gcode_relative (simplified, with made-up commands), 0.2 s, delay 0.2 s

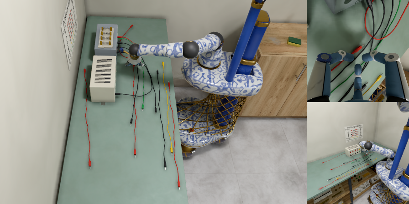R 548 47 52, 5 -52 -85, -81 -51 27, 22, tips 0 -19 133, 17 10 132, -16 10 132. Base. Camera 438 1528 1397, -2 -65 -76, -100 -6 7

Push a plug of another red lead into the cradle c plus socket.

G91 G1 X0.1 Y-7.6 Z-15.4 A-0.2 B0.1 C-0.7 S13.7
M100 (thumb) 0.0 2.8 -0.5
M100 (index) -3.4 -1.9 -1.0
M100 (middle) 3.1 -2.4 -1.0
